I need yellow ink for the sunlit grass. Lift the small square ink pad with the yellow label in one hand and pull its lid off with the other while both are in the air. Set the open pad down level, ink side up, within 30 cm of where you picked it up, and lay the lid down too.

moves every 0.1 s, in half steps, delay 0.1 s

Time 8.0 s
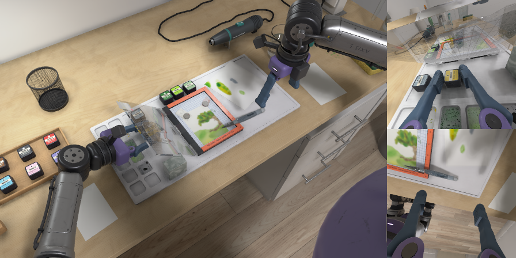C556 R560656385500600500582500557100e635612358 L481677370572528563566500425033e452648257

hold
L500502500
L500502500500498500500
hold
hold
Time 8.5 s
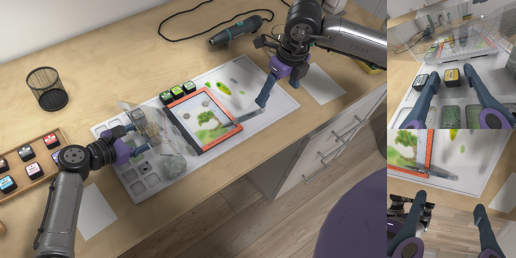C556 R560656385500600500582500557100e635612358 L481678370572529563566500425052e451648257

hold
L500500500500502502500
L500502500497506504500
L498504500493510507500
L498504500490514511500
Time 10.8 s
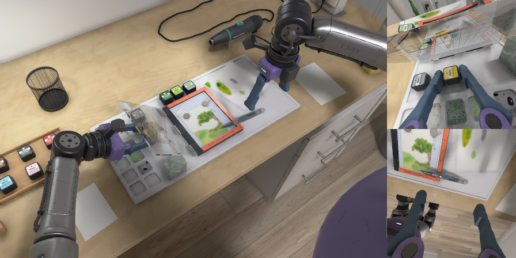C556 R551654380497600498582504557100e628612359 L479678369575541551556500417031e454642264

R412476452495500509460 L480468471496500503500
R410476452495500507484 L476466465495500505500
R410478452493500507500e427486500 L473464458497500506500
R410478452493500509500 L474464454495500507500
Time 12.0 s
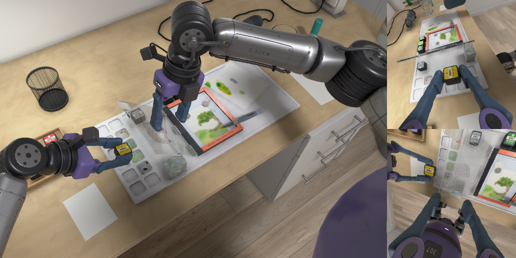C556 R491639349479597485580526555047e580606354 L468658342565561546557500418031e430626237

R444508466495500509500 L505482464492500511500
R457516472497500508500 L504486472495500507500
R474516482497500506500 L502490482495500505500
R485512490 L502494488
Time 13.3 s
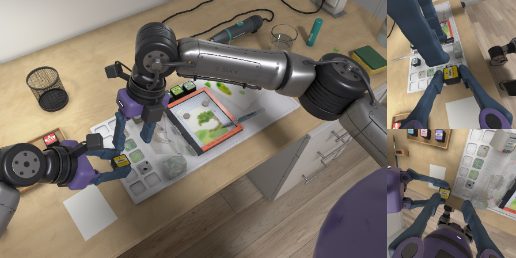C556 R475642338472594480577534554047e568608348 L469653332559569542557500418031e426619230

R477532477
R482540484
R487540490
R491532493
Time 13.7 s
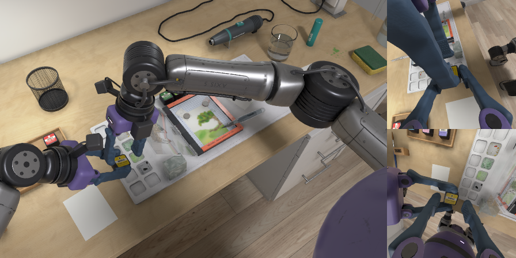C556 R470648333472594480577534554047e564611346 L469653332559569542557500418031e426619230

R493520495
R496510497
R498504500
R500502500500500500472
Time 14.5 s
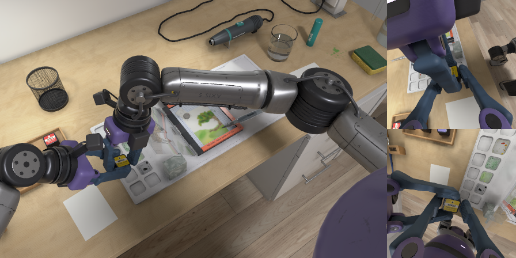C556 R469653332472594480577534554032e563614345 L469653332559569542557500418031e426619230

hold
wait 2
L500500500500500500507
R500498500
hold
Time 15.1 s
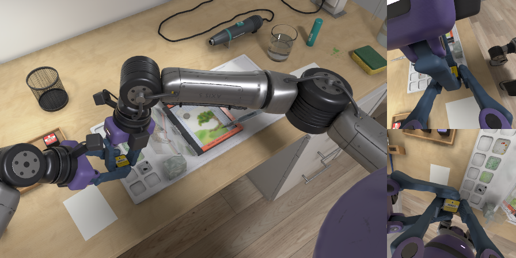C556 R469654332472594480577534554031e563614345 L469653332559569542557500418032e426619230

R500498500 L500500500
R502496500
R502492502
R502490502
R504488503
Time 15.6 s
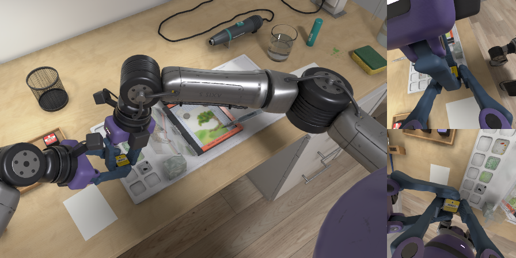C556 R469653332472594480577534554031e563613345 L469652333559569542557500418032e426619230

R504486503
R504484503
R506482503
R505480505
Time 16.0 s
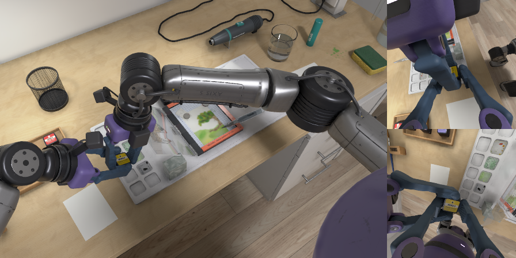C556 R469652332473594481577534554031e563613345 L470651333559569542557501418032e426619230

R505476505
R507470505
R509470507
R511462510
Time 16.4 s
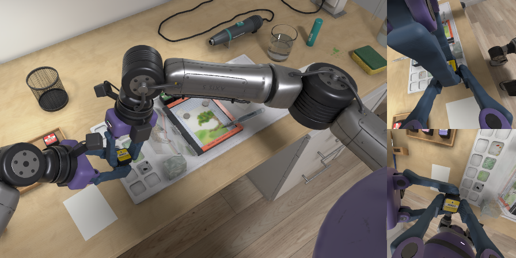C556 R470647333472594480577534554031e564611346 L469653332559569541557500418032e426619230

R513462508
R511462508
R509468505
R507480505
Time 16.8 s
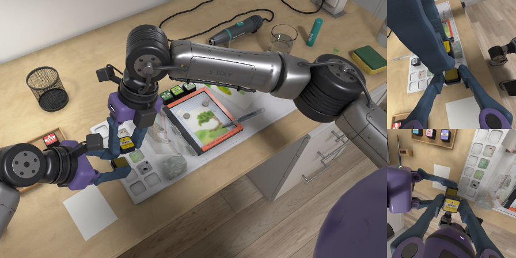C556 R473639335472594480577534554031e566607347 L469653332559569542557500418032e426619230

R504490503
R502494502
R500498500
hold
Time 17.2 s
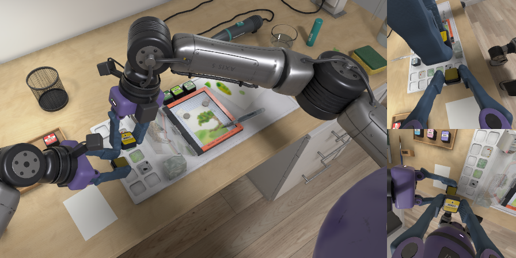C556 R474637335472594480577534554031e566605347 L469653332559569542557500418032e426619230

hold
R510506499502500498500 L503502494
R524514499503500496500 L508506489502500498500
R546526500503500494500 L515514480505500495500
R564536500505500491500 L522520473505500491500
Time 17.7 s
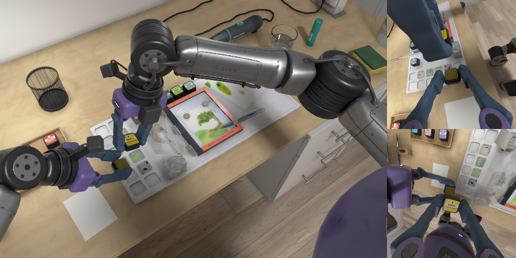C556 R476638335473595482578532554031e568606348 L470653331559569542558501418032e426620229

R577544500508500489500 L529526461508500489500
R585548499508500487500 L534530454510500487500e492524451
R587550497508500487500 L532536454510500483500e495528447
R585554499508500487500 L530542458510500483500
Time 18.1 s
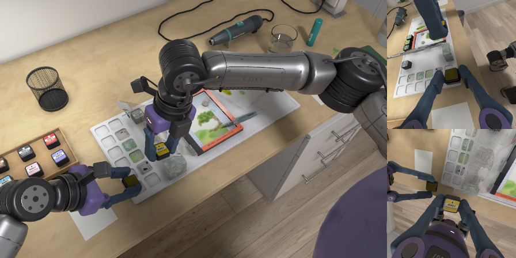C556 R492647335480597487580524555031e581610355 L476659323564561546558501418032e424625219

R571562499508500487500 L525548467510500483500
R553568499508500485500 L517550478510502483500
R530578500508500485500 L510552487510500485500
R514584502508500487500 L505548495510500489500
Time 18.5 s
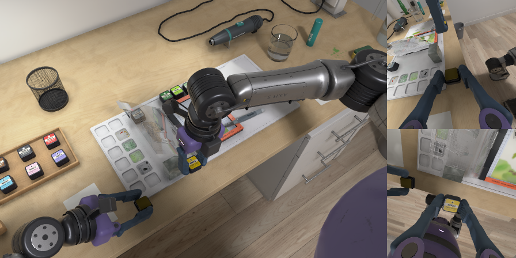C556 R508661335490599493582512556031e591614358 L481669316571549550558500418032e425634210

R504578501508500489500 L502538498505500493500
R502566502507500491500 L502530500503500494500
R502546502 L500522500
R500530500502500498500 L500512500
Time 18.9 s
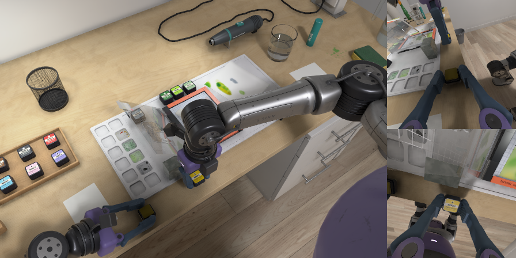C556 R510678335499600499582502557031e588620357 L482678315574541552558500418032e427641208

R500516500 L500506500
R500508500500500500511 L500504500500500500510
R500504500 L500506500
R500506500
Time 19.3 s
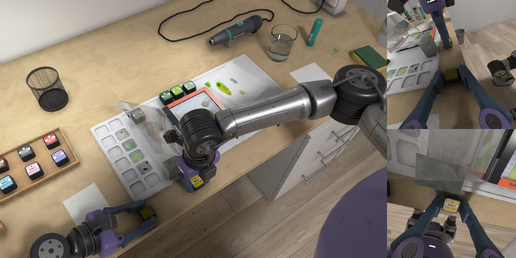C556 R510682335500600500582500557031e587622357 L482680315575541553558500418032e428643208

Re498496500
hold
hold
hold
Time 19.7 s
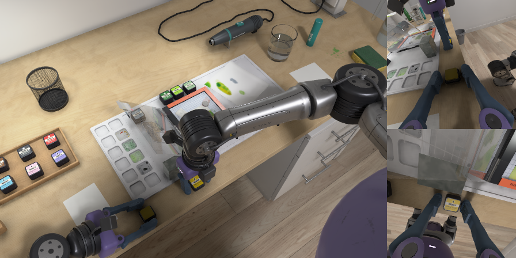C556 R510682335500600500582500557041e587621357 L482680315575541553558501418042e428642208

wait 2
R502500502 L496500497
R504488503 L493492495
R504466499 L483474490
R505444493 L476454483
R508428487 L469440478
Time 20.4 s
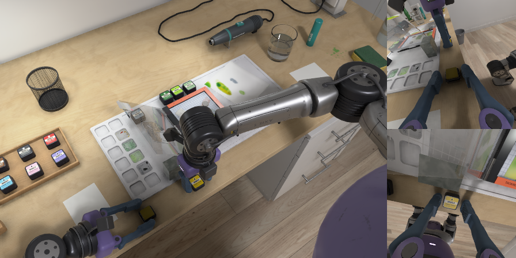C556 R510679335500600500582500557042e587620357 L480677314575541553558500418042e427641207

R513418481500500500540 L461432473500500500540
R515416480500500500540 L458430470500500500540
R513424479500500498540 L463436471500500500540
R510444485500500498540 L472452480500500500540
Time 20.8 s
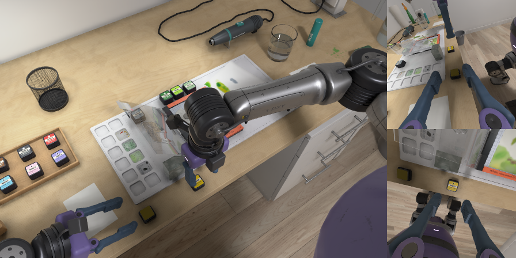C556 R513661331499600500583501556052e589611358 L472663308574541553558500419056e425634199

R505466491500500500523 L481472489500502498519
R503486496 L493488495
L498496500500500500500
hold
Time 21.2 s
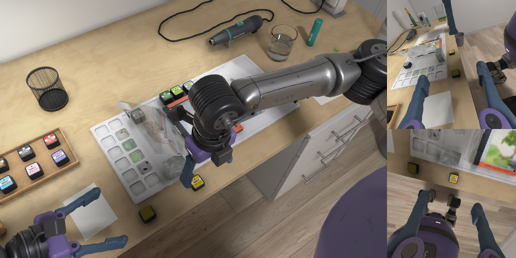C556 R514653329500600500582500557099e589607357 L468655305575541552558500418100e425631196

hold
hold
R500500500
hold
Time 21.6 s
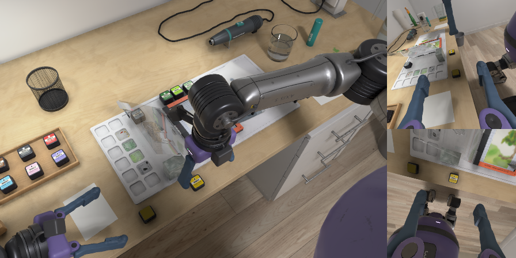C556 R514653329500600500583500557100e589607357 L468655305574541553558500418100e424631196

hold
hold
hold
hold
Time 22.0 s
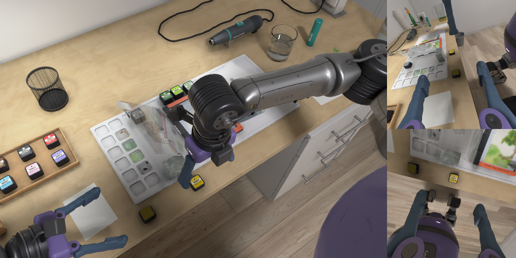C556 R514653329500600500583500557100e589607357 L468655305574541553558500418100e424631196

done
